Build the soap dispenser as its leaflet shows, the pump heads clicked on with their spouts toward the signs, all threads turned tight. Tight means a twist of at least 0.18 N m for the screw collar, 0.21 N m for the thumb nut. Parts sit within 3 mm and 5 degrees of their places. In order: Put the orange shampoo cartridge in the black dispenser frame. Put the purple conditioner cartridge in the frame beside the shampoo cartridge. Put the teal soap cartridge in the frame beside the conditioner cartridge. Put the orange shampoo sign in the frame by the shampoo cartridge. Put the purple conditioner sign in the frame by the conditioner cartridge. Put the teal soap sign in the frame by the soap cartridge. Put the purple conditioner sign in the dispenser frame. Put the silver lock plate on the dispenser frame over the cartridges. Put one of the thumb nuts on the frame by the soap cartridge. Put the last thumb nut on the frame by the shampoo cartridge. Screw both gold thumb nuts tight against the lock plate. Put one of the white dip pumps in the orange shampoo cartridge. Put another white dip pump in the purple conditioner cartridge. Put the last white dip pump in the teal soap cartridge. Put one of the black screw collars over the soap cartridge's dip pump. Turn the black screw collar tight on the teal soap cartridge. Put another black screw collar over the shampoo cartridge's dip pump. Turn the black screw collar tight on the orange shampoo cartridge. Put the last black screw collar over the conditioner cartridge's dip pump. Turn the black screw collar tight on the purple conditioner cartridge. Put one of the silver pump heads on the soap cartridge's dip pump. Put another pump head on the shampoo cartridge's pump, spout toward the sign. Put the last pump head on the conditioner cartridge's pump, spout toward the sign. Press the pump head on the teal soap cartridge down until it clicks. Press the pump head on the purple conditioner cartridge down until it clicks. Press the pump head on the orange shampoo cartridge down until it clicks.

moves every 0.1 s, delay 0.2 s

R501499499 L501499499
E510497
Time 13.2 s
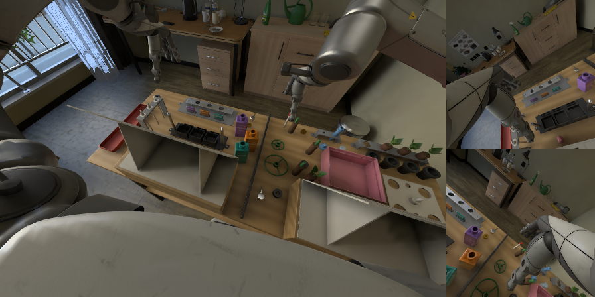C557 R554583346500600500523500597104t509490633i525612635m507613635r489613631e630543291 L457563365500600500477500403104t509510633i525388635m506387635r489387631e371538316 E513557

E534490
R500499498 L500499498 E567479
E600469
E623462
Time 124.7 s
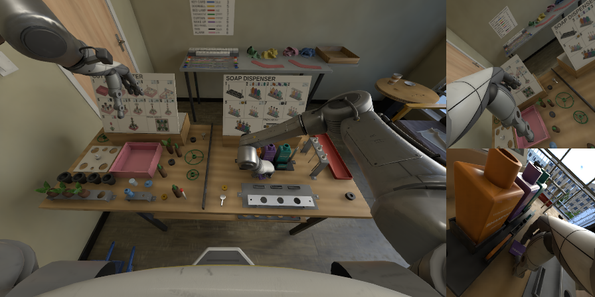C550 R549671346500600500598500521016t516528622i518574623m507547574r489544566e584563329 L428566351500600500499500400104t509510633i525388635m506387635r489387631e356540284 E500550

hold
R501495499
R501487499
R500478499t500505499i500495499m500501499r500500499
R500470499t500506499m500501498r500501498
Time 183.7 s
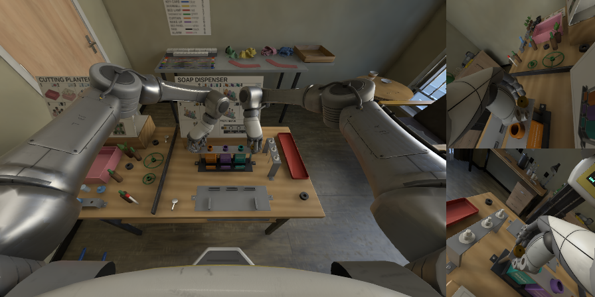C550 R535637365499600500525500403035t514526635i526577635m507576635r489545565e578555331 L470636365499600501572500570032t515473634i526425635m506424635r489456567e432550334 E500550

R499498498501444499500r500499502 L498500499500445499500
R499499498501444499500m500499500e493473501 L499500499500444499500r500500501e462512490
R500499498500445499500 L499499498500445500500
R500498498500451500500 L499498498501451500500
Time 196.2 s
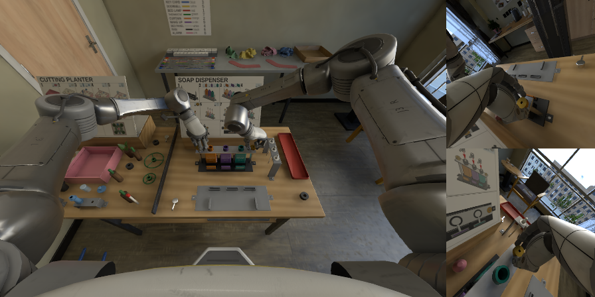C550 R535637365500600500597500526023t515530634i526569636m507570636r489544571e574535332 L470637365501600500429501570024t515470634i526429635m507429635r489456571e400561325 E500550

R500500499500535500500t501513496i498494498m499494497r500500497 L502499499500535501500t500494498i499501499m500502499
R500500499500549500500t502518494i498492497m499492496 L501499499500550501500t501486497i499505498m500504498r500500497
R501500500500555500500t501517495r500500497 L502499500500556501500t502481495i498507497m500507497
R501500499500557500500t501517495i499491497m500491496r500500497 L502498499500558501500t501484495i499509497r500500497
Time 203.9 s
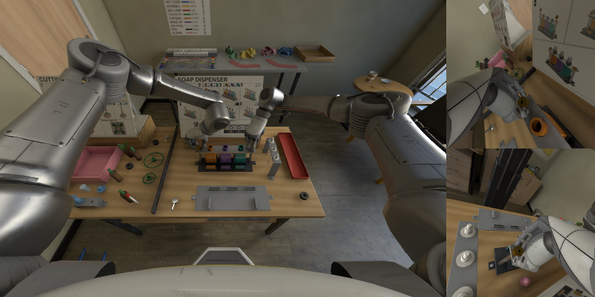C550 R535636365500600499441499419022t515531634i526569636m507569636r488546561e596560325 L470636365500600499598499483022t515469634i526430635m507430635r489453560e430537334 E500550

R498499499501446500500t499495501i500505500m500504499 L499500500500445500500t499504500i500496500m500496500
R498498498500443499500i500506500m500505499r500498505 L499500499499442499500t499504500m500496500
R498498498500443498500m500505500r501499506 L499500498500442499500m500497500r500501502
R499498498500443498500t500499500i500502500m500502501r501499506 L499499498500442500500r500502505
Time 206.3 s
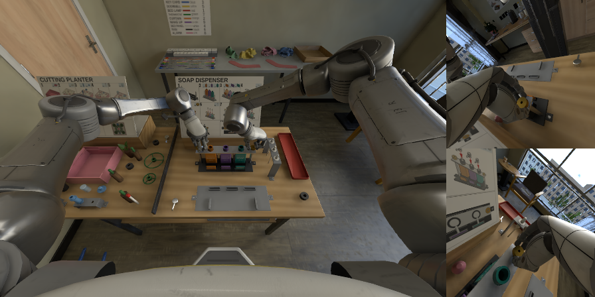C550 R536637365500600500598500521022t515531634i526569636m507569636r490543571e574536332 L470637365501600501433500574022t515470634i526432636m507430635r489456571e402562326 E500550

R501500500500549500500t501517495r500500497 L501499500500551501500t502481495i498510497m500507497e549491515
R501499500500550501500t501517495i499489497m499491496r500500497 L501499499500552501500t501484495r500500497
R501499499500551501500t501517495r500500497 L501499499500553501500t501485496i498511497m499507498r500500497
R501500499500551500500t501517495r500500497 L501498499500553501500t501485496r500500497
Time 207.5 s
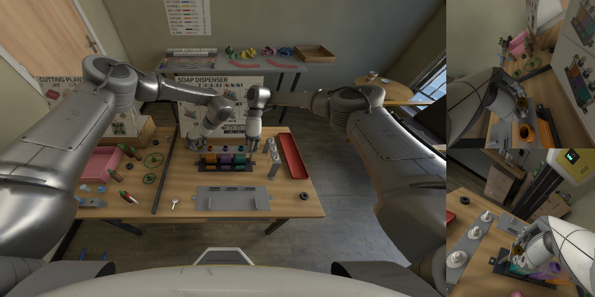C550 R535637365501600500472500404019t516533634i527568636m506567635r489544562e587559328 L470637365501600499599499515018t516467634i526433635m506432635r489455562e431543334 E500550

R501500498501515501500t501517494 L500499498500516500500t500485496
R501499498501505500500t501517495 Lt500485496
Rt501517495 Lt500485496
Rt500517495 Lt500485495
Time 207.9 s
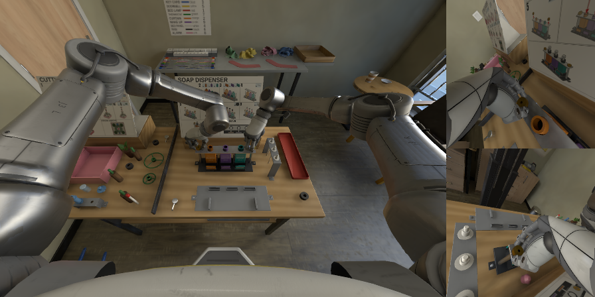C550 R535637365500600500433500425019t516533634i527568636m506567635r489547560e599560323 L470637365500600499595500469018t516467633i526433635m506432635r489453560e429537334 E500550

Rt500513496i498492497m500495498 Lt500491497i499506498m501504498
R501499498500498500500t500504499i499497499m500498499 L500499498500498500500t500497499i499502499m500501499
R501499498500494500500t500499500i500501500m500501500 L500499499500494500500t500501500i500499500m499500500
R500500499501486500500 L500499499500486500500m499500500
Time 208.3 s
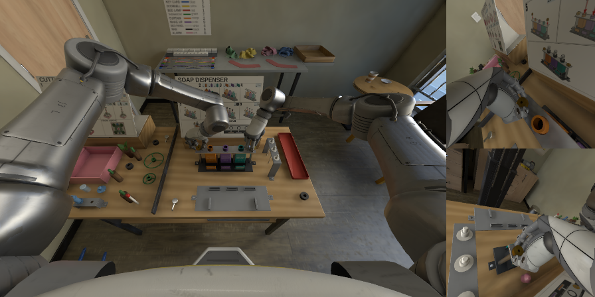C550 R535637365500600500433500426019t516532634i526568636m506567635r489547560e599560323 L470637365500600499595500469019t516467633i526432635m506432635r489453560e429537334 E500550

R500500499501478500500t500499500i500501500m500501500 L499499498501477500500t500501500m500499500
R500499499500466500500m500501500 L499499499501465500500i500499500
R500499498500455499500t500497500i500502500m500503500 L499499500500454499500t500503500i500498500m500497500e509521502
R499499499501451499500t499495500i500506500m500506500r500499503 L499500500500450499500t499504500i500496500m500496500
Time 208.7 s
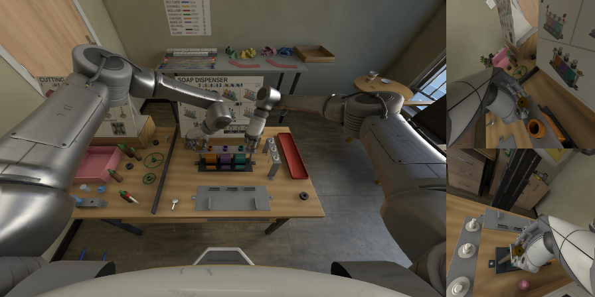C550 R535637365500600500453500412023t515531634i527570636m506569635r489547560e594560325 L470637365500600500600500496022t515469634i527430636m506431635r489453560e430540334 E500550

R498499499500450499500t499495500m501506499r500497506 L499499499500449500500t499503500
R499498498500450499500t500497501i499503500m501503500r500497507 L499500498500449500500t500501500
R499498498500450499500t500500501r500498507 L499500498500449499500i499498500m501499500r500502505
R499498498501450499500t500501500r500499505 L499499498500449499500t500501500
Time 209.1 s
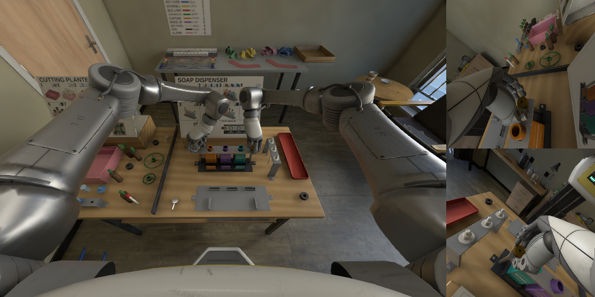C550 R535637365499600500524500403033t515526634i527575636m507575635r489545564e580557330 L470637365500600500576500565030t515473634i527427636m506426635r489453560e432549334 E500550

R499499498501451499500 L499499499500450500500r500501506
R499499498500451499500r500500502e489477502 L498499499500450500500r500501506
R500499499500450499500 L499500499501449499500r500501505
R500498499500450499500 L499500499501448499500r500502504
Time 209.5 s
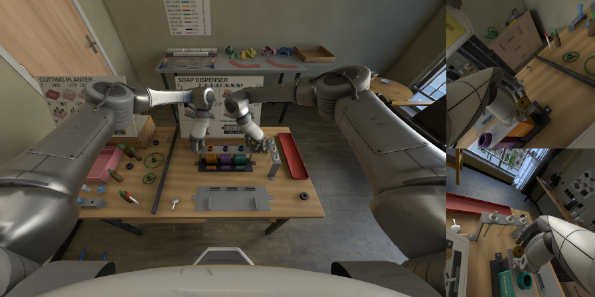C550 R535637365499600500583501444032t515527634i526575636m507575635r489543570e573549332 L470637365500600500510500599031t515473634i526425636m507426635r489455566e425557333 E500550

R499498498500453500500 L499499498501450499500r500501502
R500498498500462500500 L499499498501460499500
R501499498500473500500 L500499498501472499500
R501500499500486500500 L501499499500485499500
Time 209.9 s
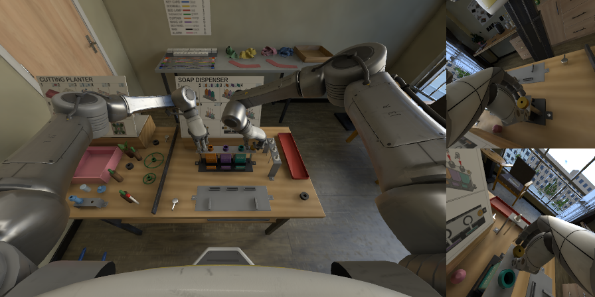C550 R535637365500600500599500512032t515527634i526575636m507575635r489543571e573539332 L470637365499600500440499580032t515473634i526425636m507426635r489457571e407561328 E500550

hold
hold
hold
Rt500501500i500497499m500498500 L501499498501502500500i500503500m500501501
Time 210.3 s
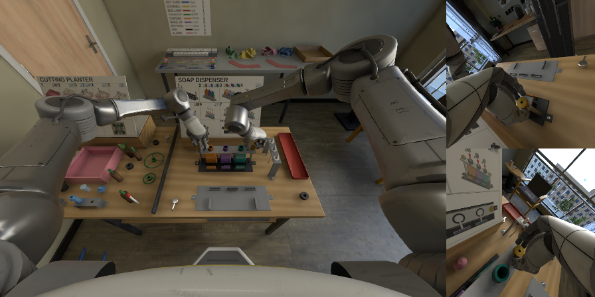C550 R535637365500600500595500531032t515527634i526575636m507575635r489543571e575535332 L470637365500600500426500567032t515473634i526425636m507426635r489457571e400562325 E500550

R500498498501503500500t501504500i500493499m500495500 L501498498501503500500t501496501i500506500m500504501
R501499498501504500500i500494500 L501498498500504500500t501493501i500506500
R501499499500505500500t501504500i500496500m500495500 L500499499500505500500t501496501i500506500m500506500
R500500499500509500500t501503500i500501500m500495500 L500500499500510500500m500505500
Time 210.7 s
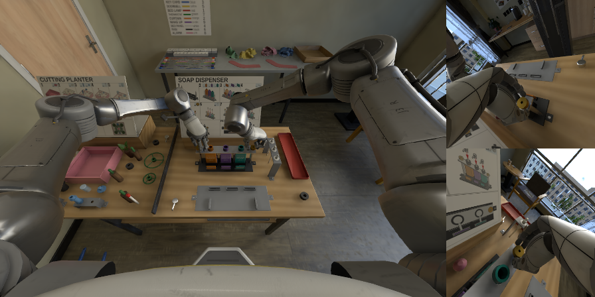C550 R535637365500600500596500528027t515529634i526571635m507572635r489543571e574535332 L470637365500600500428500569027t515472634i526429636m507428636r489457571e400562325 E500550

R500500499500516500500t501503500m500499500 L501499499500517500500t500494498i499504499m500503499
R500499499500530500500i499497500m500498499 L501499499501532500500t501486495i499507497m500505497r500500497
R501499499500543500500t501509498i499493499m499495498r500500498 L500500499501546501500t502481493i498510496m500507496
R501500500500550500500t501516495i499490497m499491496r500500497 L501499499500553501500t501483495r500500497
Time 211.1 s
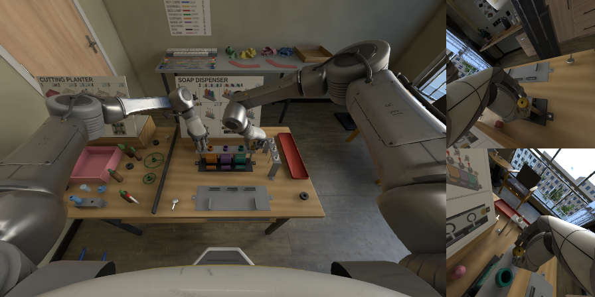C550 R535637365500600500600500509023t515531634i526571635m507569636r489543571e573537332 L470637365501600500444500583021t515469634i526431636m506432636r489457571e404562327 E500550

R501500499500551501500t501518494i499491497m499490496r500500497 L501499498500554501500t501483495i499511497m500507497r500500497
R500499498501550500500t501518494i499491497m500490496r500500497 L500498498500553501500t501485496m500506498r500500497
R500499498501550500500t501518495r500500497 L500498498501553501500t501483495m500507498r500500497e534481508
R500499498500550500500t501517495r500500497 L500498499501553501500t501483495i498511497r500499497
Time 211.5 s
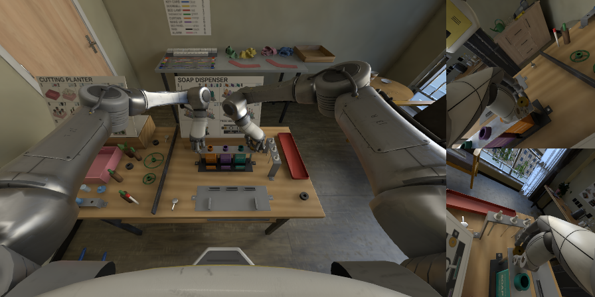C550 R535637365500600500580500440019t516533634i526567635m507569635r489543568e571547333 L470637365502600500518500598019t516467634i526431635m507433635r489457567e421559332 E500550

R500499498500550501500t501518495i498492498r500501497 L500498499501553501500t501483495r500499497
R500499499500550501500t501518494r500501497 L500499499500553501500t501483495r500499497
R500499499501551501500t501518494r500501497 L500499499500554500500t501483495
R500500498501550500500t501518494r500501497e533510490 L500499499500554500500t501483495r500499498
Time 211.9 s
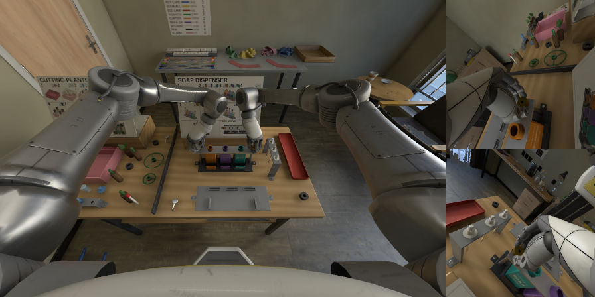C550 R535637365501600500517500402019t516532634i526567635m507568635r489544564e577556331 L470637365501600500582499557019t516467634i526431636m507433635r489456563e431550334 E500550

R500500498500548500500t501518494 L500499499501552500500t501483495
R500500499500540501500t501518495r500501498 L500498499501542500500t501483495r499498499
R500499499501528501500t501518495r500502499 L500499499500529500500t501483495
R499499499501515501500t501518495 L500499499500516500500t501483495
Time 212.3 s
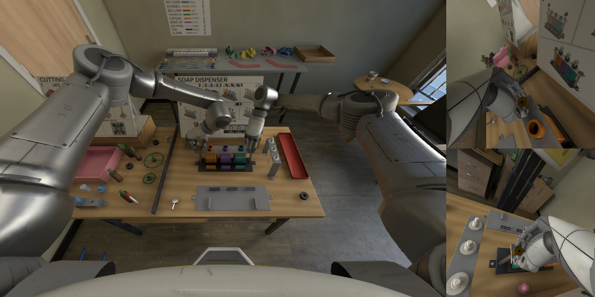C550 R535637365501600499448500415019t516532634i525567635m507568635r489545561e592560327 L470637365500600499599500483019t516467634i526432636m507433635r489455561e430540334 E500550

Rt501518494 L500499500500505499500t501483495
R499499499500500500500t501515495i499494498m499491497 L500499500t500489497i499509497m500504498
Rt501517495i499493498 Lt500487496i498510497m500505498
Rt501515495 L499499499500500500500t501485496m500506498
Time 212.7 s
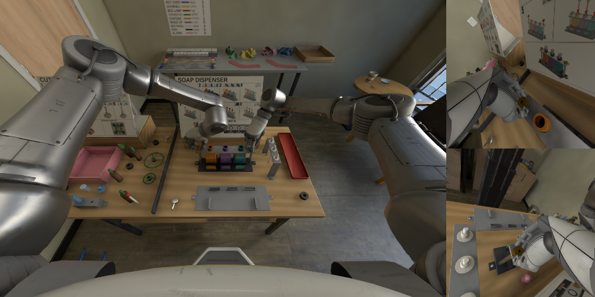C550 R535636365500600500432500427019t516532634i525567635m507568635r489547560e599561323 L470637365500600499593500463019t516467634i526432636m507433635r488453560e428536334 E500550

Rt501516496 Lt501485496i498510497
Rt500515496 Lt501484496
Rt500515496 Lt501484496
Rt500515495 L499499499500500500500t501484495
Rt500516495i499494498 Lt501485495
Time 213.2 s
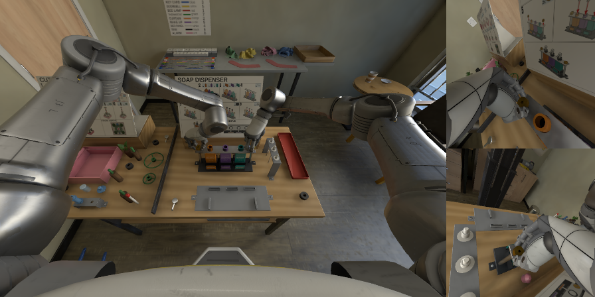C550 R535636365500600499432500426020t516532634i526567635m507568635r489547560e599561323 L469637365500600499593500463019t516467634i526432636m507433635r488453560e428536334 E500550

Rt500516495 Lt501484495
Rt500515496 Lt501484495
Rt500515496m500492497 Lt501485496
R499499499500499500500t500507498i499497499m500496498 L500499499500498500500t500493498i499505499m500503499
R499499499500496500500t500500499i500501500m499500500 L500499499501495499500t500501500i500499500m500499500
R499500499500490500500t500499500m500501500 L501499499501489499500
R499500499500483500500 L500499499500481500500t500501500i500499500
R499499499501471500500t500499500i500501500m500501500 L500499500500469500500m500500499
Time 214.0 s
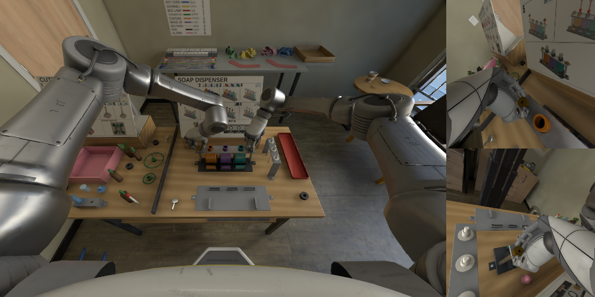C550 R535636365500600499434500425021t515531634i526568635m507569635r489547560e598561324 L469637365500600499594500466020t515468634i526431636m507432636r488453560e428536334 E500550

R499499499501459499500i500502500m500502500 L499500500500457500500t500501500i500499500m500499500
R499499499500452499500t499496500i500505500m500506500r500499501 L499500499500450500500t499505500i500495500m500495500r500501501
R499498499500450499500t499497500i500506500m500505500r500498505 L499500498500448499500t499504500m500495499r500502505
R499498498500450499500i500504500r500497507 L499499498500448499500r500501506
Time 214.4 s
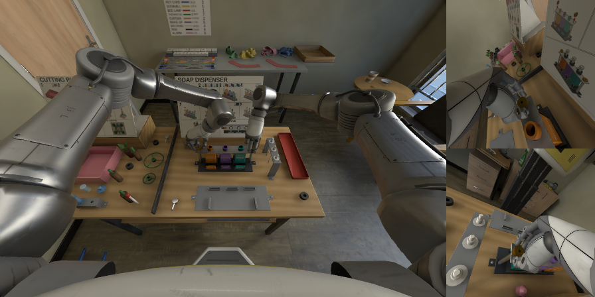C550 R535637365500600500470500405024t515530634i526570635m507570636r489547560e588560328 L470636365500600499599500510024t515469634i526430636m507429636r488453560e431542334 E500550

R499498498500450499500r500497507 L499499498500449500500m500499500r501501506
R499499498500450499500r500499506 L499500498500449500500r501501506
R499499498501450499500 L499500499500448500500
R499499498501450499500 L499500499501448499500r500501503
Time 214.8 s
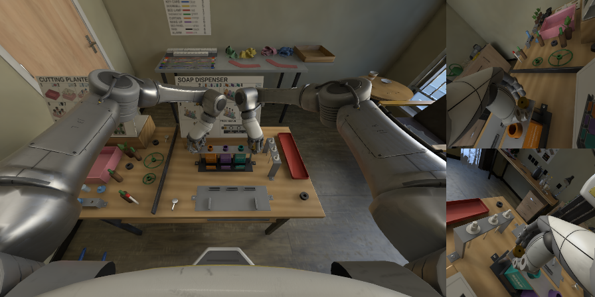C550 R535637365499600500542500409032t515527634i526575635m507575636r489544567e576554332 L470636365501600500563500577032t515473634i526425636m507424635r489455566e430553334 E500550

R500498499500450499500r500500501 L498499499501448499500
R500498499500450499500e496475500 L498499498500448499500
R500498498501451499500 L499500498500448499500
R500498498500458499500 L500499498501455500500
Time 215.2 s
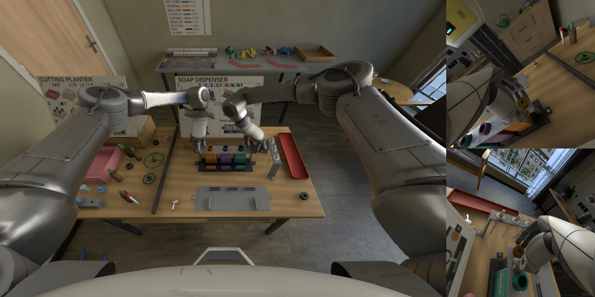C550 R535637365499600500593501462032t515527634i526575635m507575636r489544571e572546333 L470637365500600500491500600032t515474634i526425636m507425636r489456571e418560331 E500550

R501499498500468500500 L500499499501465500500e470500488
R501499499500481500500 L501499499501479499500
R502500499500493500500
hold
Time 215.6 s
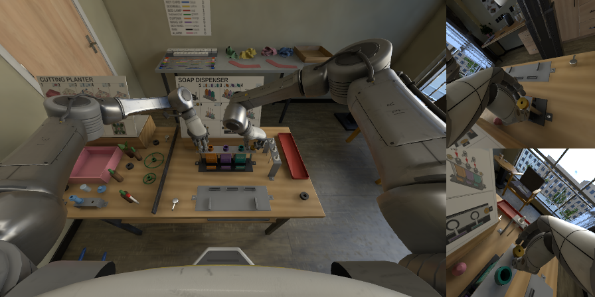C550 R535636365500600500597500524032t515527634i526575635m507575636r489544571e575536332 L470637365499600500431499573032t515474634i526425636m507425636r489456571e402562326 E500550

hold
Rt500499500m500499500 Li500502500m500501500
R500498498500501500500t500503501i500496500m500495500 L500499498500501500500t501496500i500506500m500504500
R500499498500503500500t501504501i500495500m500494500 L500499498500503500500t501495500i500507500m500506500
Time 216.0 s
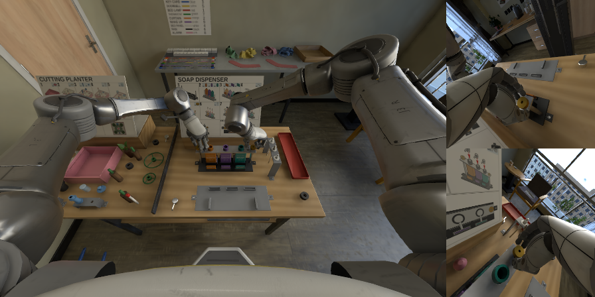C550 R535636365500600500595500531032t515527634i526575635m507575636r489544571e575535332 L470636365500600501426500567032t515474634i526425636m507425636r489456571e400561324 E500550

R500499499500504500500t501504500i500495500m500494500 L501499499500504500500i500507499m500506500
R501500499500505500500t501506500i500495500m500495500 L501499499500504500500t501496500m500506499
R501499499500509500500t500503499i500499500m500498499 L500499499500509500500t500500499m500501500
R500499499500517500500t501508498i499497499m500497498r500500499 L500499499500518500500t500493498i499505499m499503498r500500499
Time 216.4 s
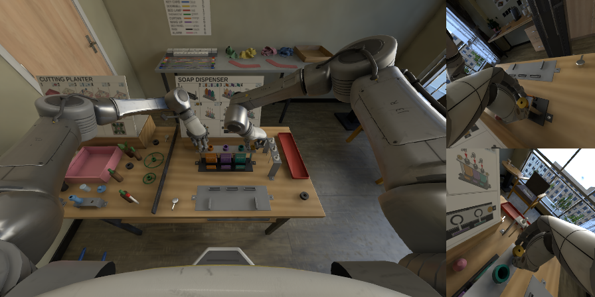C550 R535636365500600500596500527025t515530635i526571635m507570636r489544571e575536332 L470636365500600500429500570023t515470634i526431636m507430636r489456571e400562325 E500550

R500500499500532500500t501512496i499495498m500495497r500500497 L500500499500533500500t501486496i498508498m499506497r500500497
R501500500500545500500t501514496i499494498m500493497 L501500499500546501500t502482495i498510497m499509496
R501500500500551500500t501512496r500500497 L502499500500553501500t501483495m500508497r500500497
R501500499501551500500t501514496i499494498m500492497r500500497 L502499499500554501500t501483495r500500497
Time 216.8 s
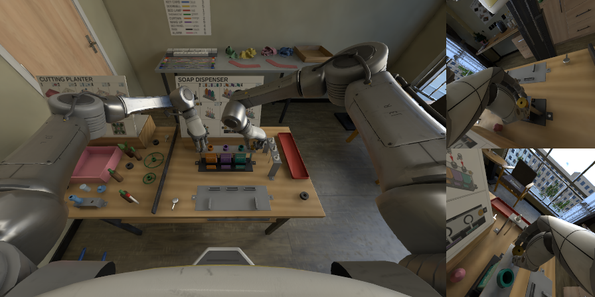C550 R535636365500600500600500500021t516532634i526569635m507569635r489544570e573540333 L470637365501600500451500587020t515469634i526433635m506431635r489456570e408562328 E500550

R501499499501551501500t501515495i499493498r500500497 L502499499500554501500t501484495m500508497r500500497
R501499499500552501500t501516495m499491497r500501497 L502499498500555501500t501483495r500500497
R501500499500553501500t501516495i498492498r500501497 L502499498500554501500t501484495r500499497
R501500498500552500500t501516495r500501497 L501499498501554501500t501483495r500499497
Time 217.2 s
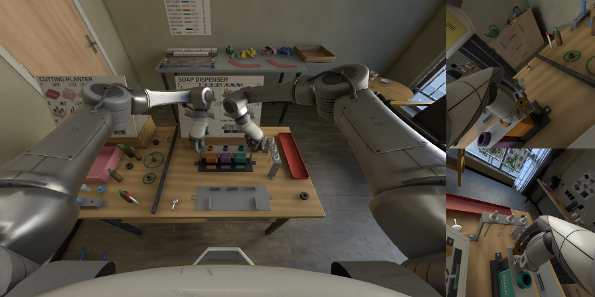C550 R535636365501600501572500431020t516533634i526569635m507569635r489544566e573550333 L469637365501600500527500596019t516468633i526433635m507431635r489456566e425557333 E500550

R501499498501552500500t501516495m500492497r500501497 L501499498501555501500t501484495r500499497
R501499498501552501500t501516495e532512490 L501499498500554501500t500484495r500499498
R501500498501552501500t501517495m500493497r500501498 L501499497500554501500t500483495
R501500498500550501500t501517495r500501499 L501499497500552500500t500483495r500498499
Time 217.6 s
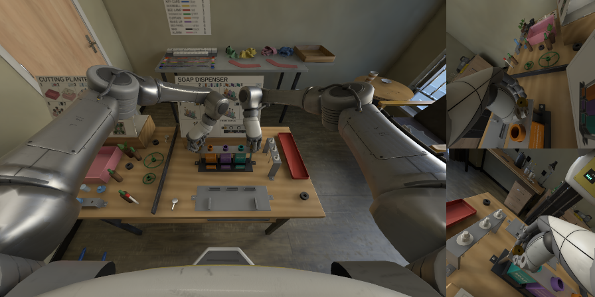C550 R535636365501600500502500400020t516533634i525569635m506568635r489545562e581558330 L469637365500600500588500547019t516468633i526434635m507432635r489455562e431548334 E500550

R500499498500541501500t501517495 L500499497500543500500t500484495
R500499498501529501500t500517495 L500499498500531500500t500484495
R500499498501515501500t500517495 L499499498500517500500t500484495
Rt500517495 Lt500484495
